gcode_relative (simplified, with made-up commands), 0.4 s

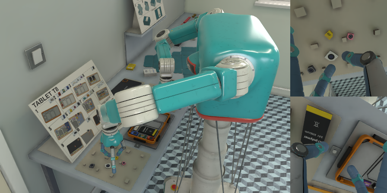R 260 -104 63, 1 0 -100, 57 82 1, 46, tips 0 -30 123, 95 0 110, 0 29 123, -95 0 110. L 433 279 67, -1 -1 -100, -96 -27 2, 19, tips 0 16 123, 90 0 114, 0 -16 123, -96 0 109. Base. Camera 195 958 837, 13 -81 -57, -99 -15 -1

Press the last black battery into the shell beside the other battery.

T1 G91 G1 X-17.9 Y-47.1 Z-13.0 A0.1 B-0.2 C19.3 S46.4
T1 M100 (index) 1.0 0.0 -1.1
T2 G91 G1 X0.0 Y0.0 Z0.0 A0.0 B0.0 C0.0 S19.2
